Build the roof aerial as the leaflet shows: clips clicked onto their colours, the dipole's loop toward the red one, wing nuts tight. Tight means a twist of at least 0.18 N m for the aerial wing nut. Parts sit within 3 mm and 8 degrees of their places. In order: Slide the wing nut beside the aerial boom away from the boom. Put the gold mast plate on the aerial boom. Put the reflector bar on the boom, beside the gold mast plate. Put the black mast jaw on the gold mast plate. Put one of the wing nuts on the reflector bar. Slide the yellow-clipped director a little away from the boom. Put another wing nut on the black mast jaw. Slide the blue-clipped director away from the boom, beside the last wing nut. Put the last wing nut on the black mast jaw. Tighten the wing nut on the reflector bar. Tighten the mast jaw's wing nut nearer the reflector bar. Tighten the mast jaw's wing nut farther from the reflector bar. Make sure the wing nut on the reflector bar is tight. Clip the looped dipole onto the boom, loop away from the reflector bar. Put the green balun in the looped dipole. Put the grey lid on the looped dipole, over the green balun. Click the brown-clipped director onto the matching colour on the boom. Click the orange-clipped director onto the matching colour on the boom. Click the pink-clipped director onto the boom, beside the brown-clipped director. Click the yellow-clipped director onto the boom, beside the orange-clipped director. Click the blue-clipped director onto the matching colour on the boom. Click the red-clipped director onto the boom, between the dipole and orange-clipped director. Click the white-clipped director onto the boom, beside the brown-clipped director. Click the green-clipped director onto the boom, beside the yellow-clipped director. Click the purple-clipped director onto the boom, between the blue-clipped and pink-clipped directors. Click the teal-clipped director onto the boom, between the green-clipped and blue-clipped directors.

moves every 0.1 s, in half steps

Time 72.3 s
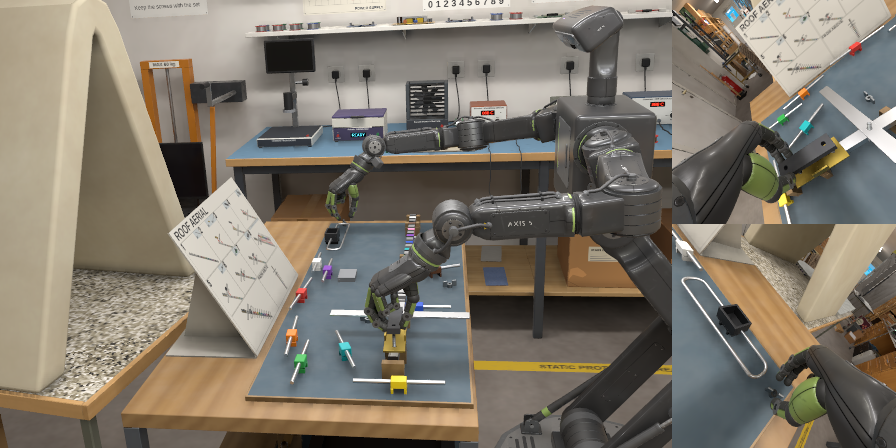C518 R499659758499600500402499478025t515527625i523566626m506567625r490540566l479539560e598607767 L518643540498600501599502485018t514470624i523437625m505437625r490457556l478458551e618591529

L503498505503500500500
L503502505504500501500
L503506503
L502508501
L502508501
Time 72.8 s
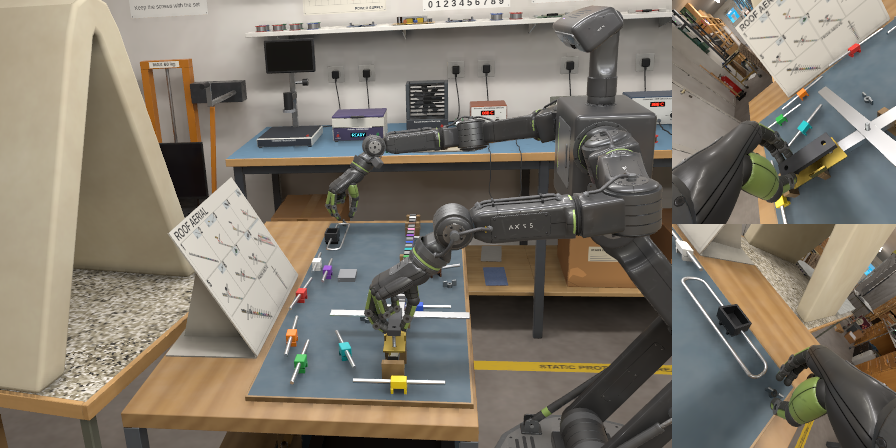C518 R499659758499600500402499478025t515527625i523566626m506567625r490540566l479539560e598607767 L518645541498600503599502485018t515471624i523437625m506438625r490457556l478458551e618591529

L503508503
L503506503
L503506503
L503508503
L503508503
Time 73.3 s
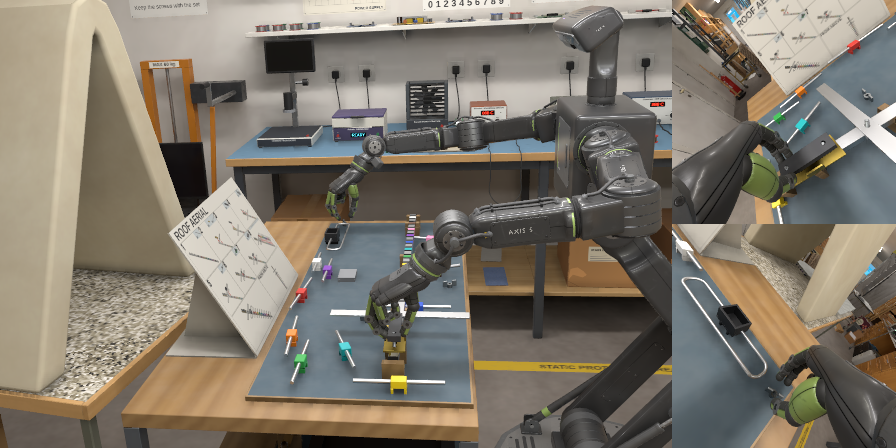C518 R499659758499600500402499478025t515527625i523566626m506567625r490540566l479539560e598607767 L518648541498600503599502485018t515471624i523437625m506438625r490457556l478458551e618592529

L503508503
L503508503
L502508501
L502508501
L503506503
